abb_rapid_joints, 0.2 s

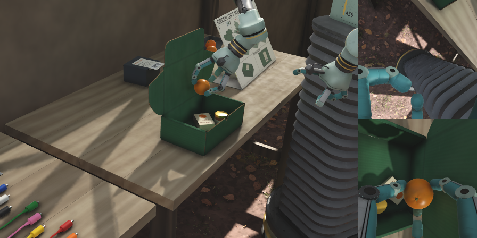R joints 95 12 -117 87 -148 86 -37, 642 -87 937, 56 -23 -80, 7 -95 32, 45, tips 0 -29 146, 28 16 146, -27 16 146. L joints 86 58 -99 131 -116 68 -26, 385 161 952, 7 -40 -91, 16 -90 41, 84, tips 0 112 126, 16 -9 108, -16 -10 108. Torso joints 406. Base. Camera 1333 1066 1539, -41 -78 -48, -89 44 5
T_ROB_R: MoveAbsJ [94.6,12.1,-116.8,87.4,-147.9,86.4,-37.4], vmax, fine, tool0;
T_ROB_R: g_MoveTo 45.5;
T_ROB_R: Set_thumb [0.0,-29.1,146.2];
T_ROB_R: Set_index [27.7,16.3,146.3];
T_ROB_R: Set_middle [-26.8,15.6,146.1];
T_ROB_L: MoveAbsJ [86.4,58.0,-99.0,131.1,-115.6,68.3,-25.6], vmax, fine, tool0;
T_ROB_L: g_MoveTo 83.8;
T_ROB_L: Set_thumb [0.0,112.0,126.0];
T_ROB_L: Set_index [16.3,-9.5,108.1];
T_ROB_L: Set_middle [-16.2,-9.7,108.3];
Set_torso [406.0];
Set_base [0.0,0.0,0.0];

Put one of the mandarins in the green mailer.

T_ROB_R: MoveAbsJ [90.4,6.8,-116.1,69.9,-143.5,75.2,-51.9], vmax, fine, tool0;
T_ROB_R: g_MoveTo 30.9;
T_ROB_R: Set_thumb [0.0,-19.7,143.1];
T_ROB_R: Set_index [15.2,9.0,141.9];
T_ROB_R: Set_middle [-15.0,10.1,142.1];
T_ROB_L: g_MoveTo 84.1;
T_ROB_L: Set_thumb [0.0,112.7,126.6];
T_ROB_L: Set_index [16.4,-9.7,108.3];
T_ROB_L: Set_middle [-16.6,-9.4,108.2];
Set_base [0.0,0.3,0.0];
